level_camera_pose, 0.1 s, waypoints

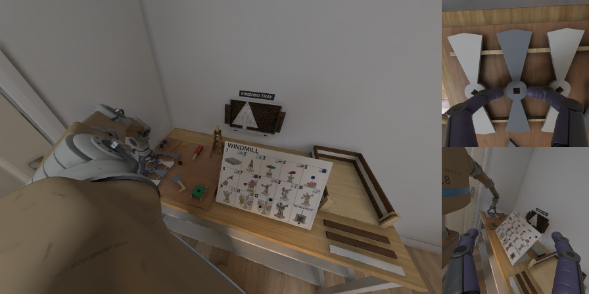R 446 265 -32, -63 7 77, 73 -30 62, 126, tips 0 -74 146, 0 74 147. L -395 653 545, -7 100 2, 30 0 95, 36, tips 0 26 131, 0 -26 131. Base. Head 48 41. Camera 671, 0 66 75, 100 0 0
R611566242437507577573470562126t500500500i500500500 L401663386493600502530500595036t500500500i500500500 B500500500 E500500

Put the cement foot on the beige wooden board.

L401656386493600502530500595064t500516511i500479515 E496500
